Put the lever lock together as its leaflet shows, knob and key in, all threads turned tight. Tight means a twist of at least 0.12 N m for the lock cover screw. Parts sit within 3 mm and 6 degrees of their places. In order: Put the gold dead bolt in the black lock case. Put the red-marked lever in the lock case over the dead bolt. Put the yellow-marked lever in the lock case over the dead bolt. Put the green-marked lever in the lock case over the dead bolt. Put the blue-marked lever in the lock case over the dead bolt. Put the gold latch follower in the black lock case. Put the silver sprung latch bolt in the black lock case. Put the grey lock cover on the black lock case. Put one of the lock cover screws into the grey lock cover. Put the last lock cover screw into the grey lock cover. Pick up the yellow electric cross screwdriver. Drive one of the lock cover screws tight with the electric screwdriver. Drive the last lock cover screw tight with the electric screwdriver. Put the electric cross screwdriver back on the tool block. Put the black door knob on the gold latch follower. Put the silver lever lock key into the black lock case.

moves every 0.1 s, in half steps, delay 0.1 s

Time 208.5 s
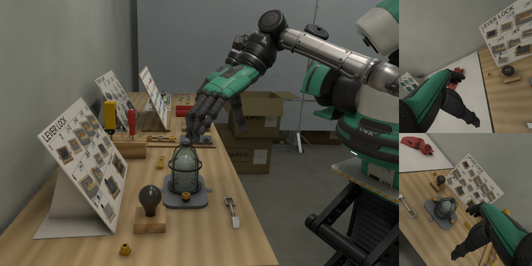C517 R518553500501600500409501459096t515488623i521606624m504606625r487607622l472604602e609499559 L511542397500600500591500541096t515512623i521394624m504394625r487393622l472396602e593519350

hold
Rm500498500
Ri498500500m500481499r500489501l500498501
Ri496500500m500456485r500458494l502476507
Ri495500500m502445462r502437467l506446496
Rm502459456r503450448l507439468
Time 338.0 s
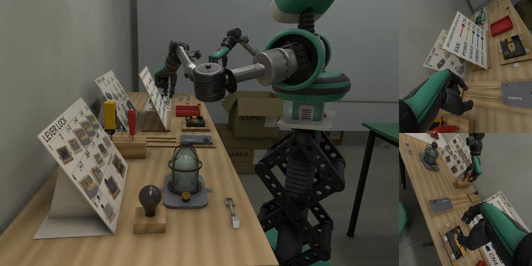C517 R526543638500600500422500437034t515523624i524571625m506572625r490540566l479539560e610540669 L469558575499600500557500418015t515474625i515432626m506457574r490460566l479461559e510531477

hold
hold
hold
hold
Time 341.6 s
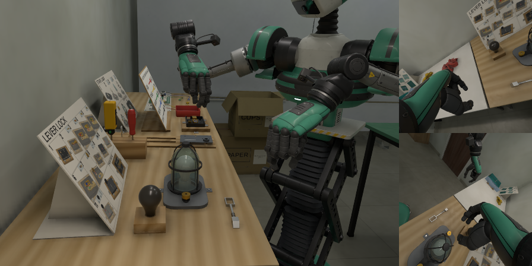C517 R502543467500600500539500408034t515523624i524571625m506572625r490540566l479539560e495540557 L547558395500600500595500532015t515474625i515432626m506457574r490460566l479461559e652532408

hold
hold
hold
hold
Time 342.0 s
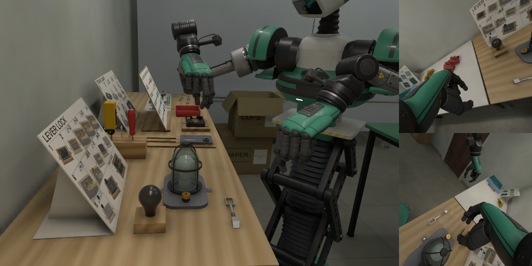C517 R503543465500600500541500409034t515523624i524571625m506572625r490540566l479539560e494540555 L550558394500600499594500534015t515474625i515432626m506457574r490460566l479461559e655532409

hold
R512520487500488500500
R526542474500476500500
R533558464500468500500
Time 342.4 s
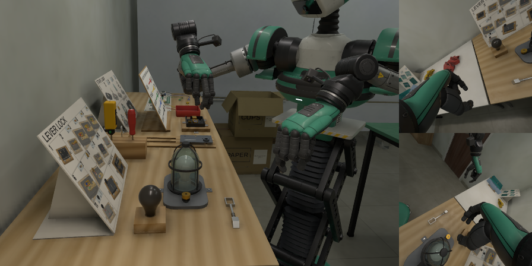C517 R504545464500600500544500410034t515523624i524571625m506572625r490540566l479539560e495541554 L550558394500600499594500534015t515474625i515432626m506457574r490460566l479461559e654532409

R536562460500464500500
R538562461500464500500
R537560462499466502500
R533556464499466502500
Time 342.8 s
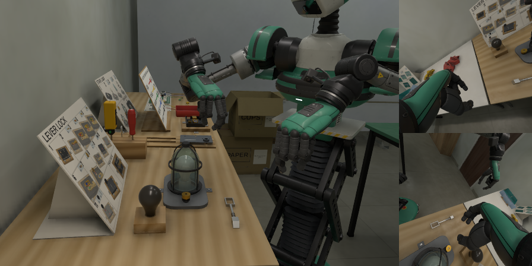C517 R512559455501600500567500426034t515523624i524571625m506572625r490540566l479539560e498548544 L550558394500600499594500534015t515474625i515432626m506457574r490460566l479461559e654532409

R532552466500464500500
R532554466500464500500
R534558463499464502500
R536558464499464502500
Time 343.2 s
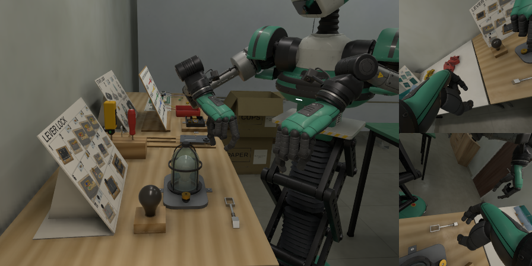C517 R519571448500600501584500446034t515523624i524571625m506572625r490540566l479539560e502551533 L550558394500600499594500534015t515474625i515432626m506457574r490460566l479461559e654532409

R536558464500464500500
R536558464500464500500
R535558461499464502500
R535560461499464502500
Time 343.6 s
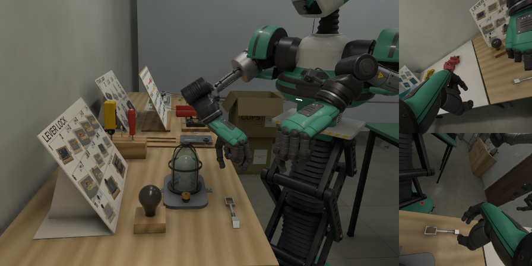C517 R526582441500600501595500468034t515523624i524571625m506572625r490540566l479539560e506553525 L550558394500600499594500534015t515474625i515432626m506457574r490460566l479461559e654532409

R534558463500464500500
R530552468500464500500
R527546473499466502500
R523544477497474500500
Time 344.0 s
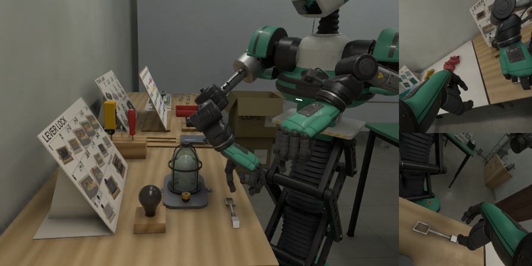C517 R533596432500600501600500497034t515523624i524571625m506572625r490540566l479539560e516552509 L550558394500600499594500534015t515474625i515432626m506457574r490460566l479461559e654532409

R520544480497482500500
R513542485
R507536493
R503522500500500500500
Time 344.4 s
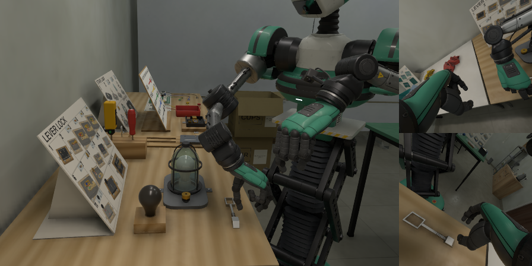C517 R537606428500600500600500508034t515523624i524571625m506572625r490540566l479539560e521552504 L550558394500600499594500534015t515474625i515432626m506457574r490460566l479461559e654532409

hold
hold
hold
R479500505500502500500
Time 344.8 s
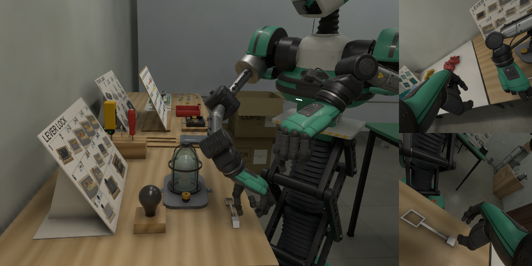C517 R537607428500600500600500508034t515523624i524571625m506572625r490540566l479539560e521552503 L550558394500600499594500534015t515474625i515432626m506457574r490460566l479461559e654532409

R460502508500504500500
R455512507
R465522507500502500500
R482528504
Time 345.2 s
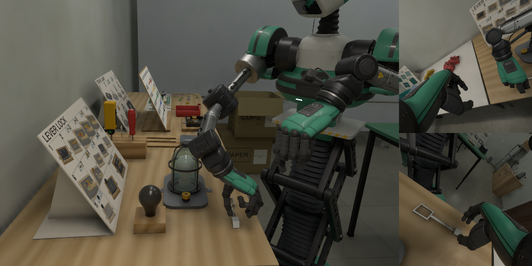C517 R530609430500600500600500506034t515523624i524571625m506572625r490540566l479539560e520551504 L549558394500600499594500534015t515474625i515432626m506457574r490460566l479461559e654532409

R494526501
R500516500
hold
hold
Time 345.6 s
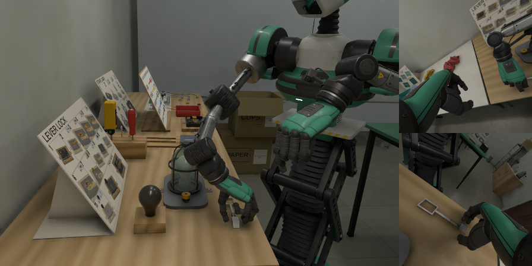C517 R528614430500600500600500506034t515523624i524571625m506572625r490540566l479539560e521551503 L550558394500600499594500534015t515474625i515432626m506457574r490460566l479461559e654532409

hold
Rt500505500i500497500m500496500
hold
Rt500505500i500497500m500496500
Rt500504500i500497500m500496500
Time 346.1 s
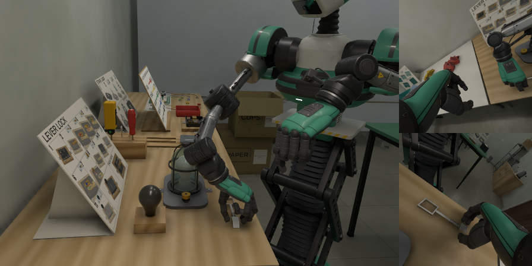C517 R528614430500600500600500506027t515527624i524569625m506568625r490540566l479539560e521551503 L550558394500600499594500534015t515474625i515432626m506457574r490460566l479461559e654532409

Rt500503500i500497500m500496500
Rt500504500i500497500m500496500
Ri500497500m500496500
Rt500503500i500497500m500496500
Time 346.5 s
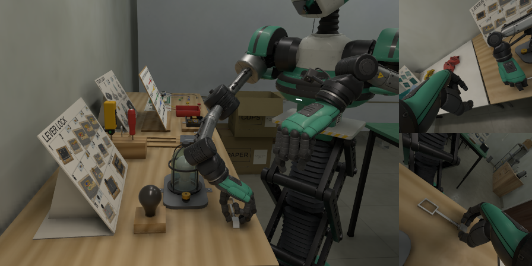C517 R528614430500600500600500506018t515531624i523565625m506564625r490540566l479539560e521551503 L550558394500600499594500534015t515474625i515432626m506457574r490460566l479461559e654532409

Rt500504500i500497500m500501500
Rt500499500i500497500m500501500
Ri500499501
Rt501507498i500498499m500495499r500500499l500500499
Rt501516495i499494498m500492497r500500497l501500497
Rt502521493i499491497m499490496
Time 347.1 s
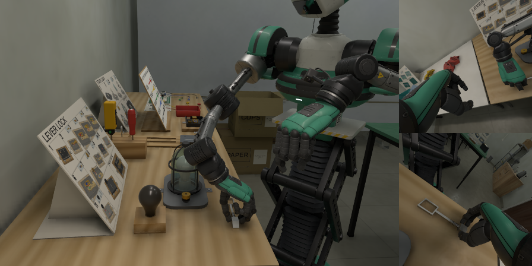C517 R528614430500600500600500506016t515532624i524563626m506563625r490540566l479539559e521551503 L550558394500600499594500534015t515474625i515432626m506457574r490460566l479461559e654532409

R502486501r500500497l501501497 L513500499500494500500
R502460501r500500497l501500497 L534498497500486500500
R501436496500502500500t502518494l500500498 L556498494500476500500
R501420488500506500500i498491497r500500497l500500498 L569498493500470500500
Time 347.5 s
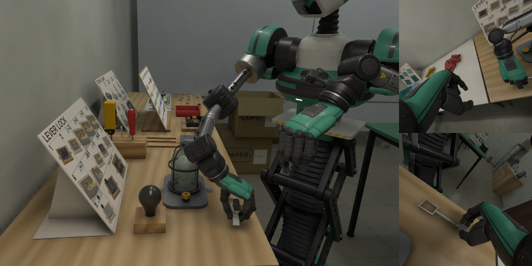C517 R528608430500600500600500506013t515534624i524562625m506562625r490540561l479539555e519550505 L554558393500600499591500541015t515474625i515432626m506457574r490460566l479461559e661531410

R500418483500514500500 L575500492500468500500
R501426478499524502500r500501497l500501498e480482503 L575498492501468498500
R499432474499532502500e481484506 L575500492501468498500
R498428469497534500500e486482502 L572498492500468500500
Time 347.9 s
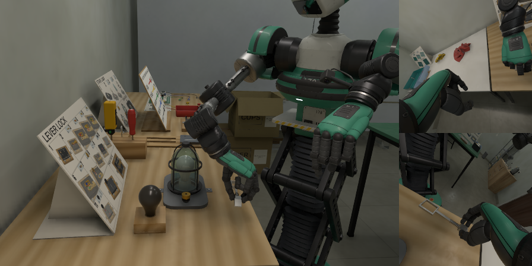C517 R528594426499600499600501496013t515534624i523562625m506562625r490540559l479540553e516547505 L568558392500600499581501559015t515474625i515432626m506457574r490460566l479461559e671529412

R499422467497534500500t501518494r500501498l500501499 L567500492500472500500
R500420466497536500500 L559498493501476498500
R500422466497536500500 L542500496501482498500
R499422467499536502500r499502499l500501499 L520500500
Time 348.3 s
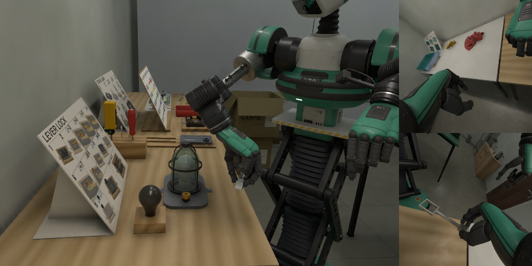C517 R528576419498600498594501467013t515534624i523562625m506562625r490541556l478541552e513542504 L583558390500600500565501576015t515474625i515432626m506457574r490460566l479461559e685523417

R498426469499534502500 L504500501
R499432470497534500500
R499432470497532500500
R499424467497530500500
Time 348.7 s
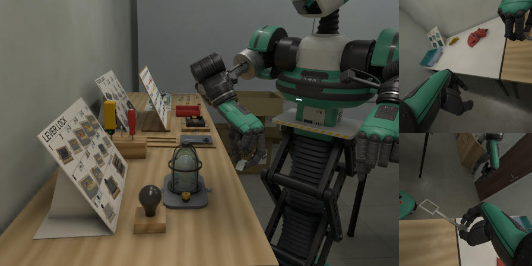C517 R528563413497600498585501447013t515534624i523562625m506562625r490543556l478542551e512538502 L585558390500600500564500577015t515474625i515432626m506457574r490460566l479461559e685522418

R499424467499530502500
R500434473499526502500
R500456483499518502500
R500480493
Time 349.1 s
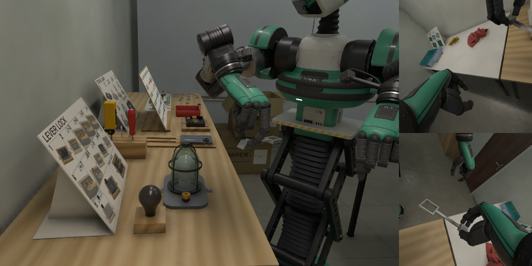C517 R528548406496600498571501430013t515534624i523562625m506562625r490543556l478542551e513531498 L585558390500600500564500577015t515474625i515432626m506457574r490460566l479461559e685522418

hold
R499498502500502500500
hold
R500500500
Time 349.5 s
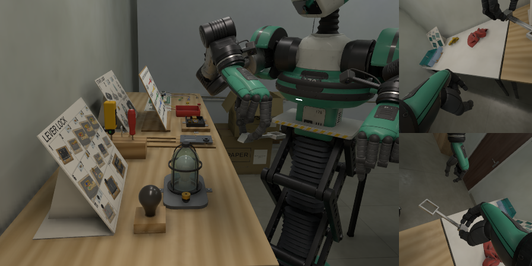C517 R527545405495600498569501427013t515534624i523562625m506562625r490543556l478542551e513529497 L585558390500600500564500577015t515474625i515432626m506457574r490460566l479461559e685522418

B500500498
B500498491
B500496481
B499495470
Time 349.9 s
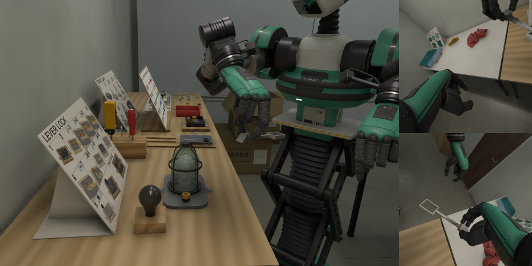C517 R526545406495600498567502426013t515534624i523562625m506562625r490543556l478542551e513529498 L583558390500600500565500576015t515474625i515432626m506457574r490460566l479461559e684522417

B499493460
Rt500518493 L499498502 B499491451
B498490443
B497489435
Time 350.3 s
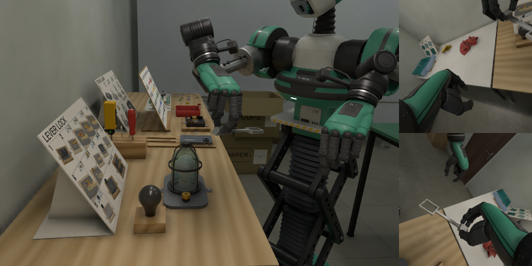C517 R509545421495600498557502418013t515534624i523562625m506562625r490543556l478542551e508529517 L564558398500600500574500567015t515474625i515432626m506457574r490460566l479461559e664522409

B498488429
B498487424
B498486421
B497486419
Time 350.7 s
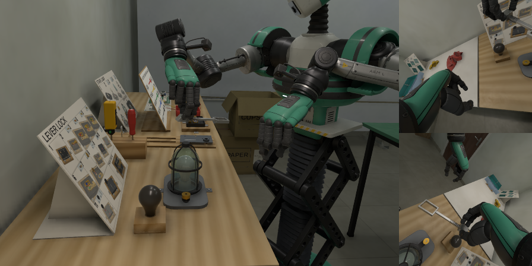C517 R490545444495600499541501409013t514534624i523562625m506562625r490543556l478542551e506529536 L539558412500600500586500552015t515474625i515432626m506457574r490460566l479461559e643522405

B497486418
B497486419
B498486422
B498487426
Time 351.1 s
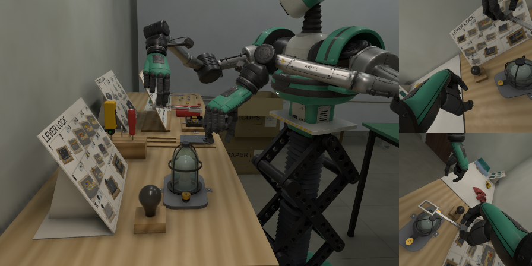C517 R470545484495600501515501401013t514534624i523562625m506562625r490543556l478542551e511529572 L509558440500600500596500527015t515474625i515432626m506457574r490460566l479461559e604522406

B498488431
B498489437
B498490444
B499492453
